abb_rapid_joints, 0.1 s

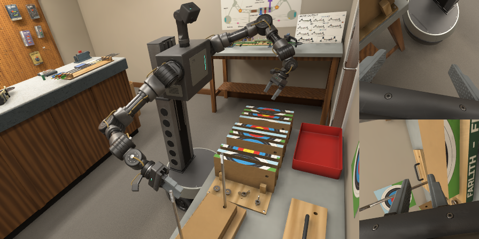R joints 134 127 -120 97 -38 5 -29, 389 -727 157, 92 -7 -39, -39 2 -92, 30. L joints 112 23 -143 88 -38 53 -166, 500 216 125, -44 -30 -85, -57 82 0, 110. Torso joints 643. Base. Camera 760 -1162 785, -50 70 -50, 85 51 -14
T_ROB_R: MoveAbsJ [133.7,127.3,-120.2,97.4,-37.7,4.7,-28.9], vmax, fine, tool0;
T_ROB_R: g_MoveTo 29.6;
T_ROB_L: MoveAbsJ [112.0,22.7,-143.3,88.1,-38.3,53.3,-166.3], vmax, fine, tool0;
T_ROB_L: g_MoveTo 110.0;
Set_torso [643.1];
Set_base [0.0,0.0,0.0];

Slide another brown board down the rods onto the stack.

T_ROB_R: MoveAbsJ [128.7,124.2,-113.5,108.2,-43.7,0.8,-23.3], vmax, fine, tool0;
T_ROB_L: MoveAbsJ [112.1,22.6,-143.3,88.0,-38.3,53.4,-166.3], vmax, fine, tool0;
Set_torso [641.9];
Set_base [-0.1,0.0,0.0];
